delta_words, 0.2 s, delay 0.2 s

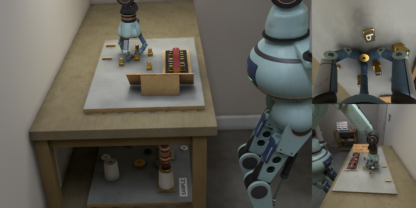R -129 701 1650, -1 100 0, 70 1 -71, 25, tips 0 -20 133, 19 10 133, -18 11 133. Base. Camera 722, -2 49 87, 100 4 0

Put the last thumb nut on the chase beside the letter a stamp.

R right 0 close 10t500503500i496498500m505497500 B500500500
